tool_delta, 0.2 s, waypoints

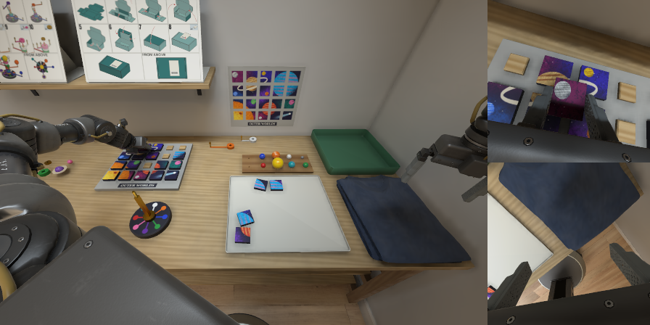R 462 338 279, 0 100 0, 88 0 -48, 110. L -488 550 696, -3 77 64, 100 0 5, 44. Base. Head 29 43. Camera 609, 0 68 73, 100 0 0

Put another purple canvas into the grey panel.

R500500500 L519447518499500501497 B500500500
